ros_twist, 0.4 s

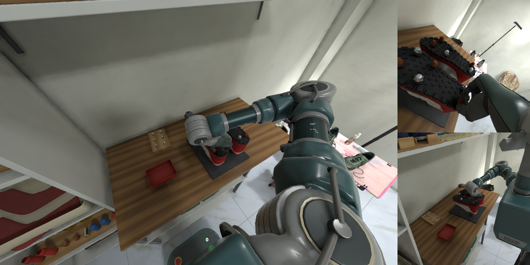R 364 -280 194, 0 -1 -100, -1 -100 1, 5, tips 16 32 124, 16 59 125, 6 45 62, -10 43 56, -22 42 51. Base. Head -30 49. Camera 120 -44 684, 57 -33 -76, -50 -87 0

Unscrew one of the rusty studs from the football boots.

twist: {linear: {x: 0.000, y: 0.001, z: 0.001}, angular: {x: 0.00, y: 0.00, z: -0.50}}
gripper: {position: 0.009}
thumb: {thumb_x: -0.002, thumb_y: -0.022, thumb_z: 0.005}
index: {index_x: -0.003, index_y: 0.023, index_z: 0.006}
middle: {middle_x: 0.000, middle_y: 0.000, middle_z: 0.000}
ring: {ring_x: 0.000, ring_y: -0.004, ring_z: 0.000}
little: {little_x: 0.000, little_y: 0.000, little_z: 0.000}
cmd_vel: {linear: {x: 0.000, y: 0.000}, angular: {z: 0.000}}
head: {pan: 0.00, tilt: 0.00}
